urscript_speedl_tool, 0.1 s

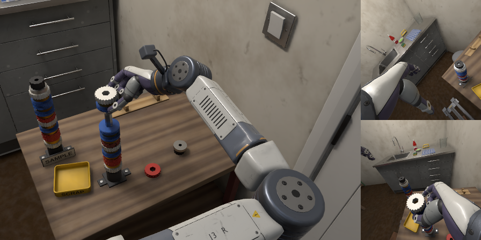R -131 525 617, -71 66 -25, -33 0 94, 29, tips 14 16 124, 16 76 126, 6 44 65, -10 41 57, -21 41 52. L -456 410 606, 0 100 0, 25 0 -97, 96, tips 15 12 123, 21 -106 124, 4 -106 125, -13 -107 122, -28 -104 102. Base. Camera 828, 5 68 73, 100 -7 0

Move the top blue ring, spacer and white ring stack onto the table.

speedl(in_tool([0.000, 0.000, 0.000, 0.00, 0.00, 0.00]), a=5) # right
rq_move(218) # right
set_thumb([0.000, 0.000, 0.000]) # right
set_index([0.000, 0.000, 0.000]) # right
set_middle([0.000, 0.000, 0.000]) # right
set_ring([0.000, 0.000, 0.000]) # right
set_little([0.000, 0.000, 0.000]) # right
speedl(in_tool([0.000, 0.000, 0.000, 0.00, 0.00, 0.00]), a=5) # left
rq_move(0) # left
set_thumb([0.000, 0.000, 0.000]) # left
set_index([0.000, 0.000, 0.000]) # left
set_middle([0.000, 0.000, 0.000]) # left
set_ring([0.000, 0.000, 0.000]) # left
set_little([0.000, 0.000, 0.000]) # left
set_base([0.000, 0.000, 0.00])
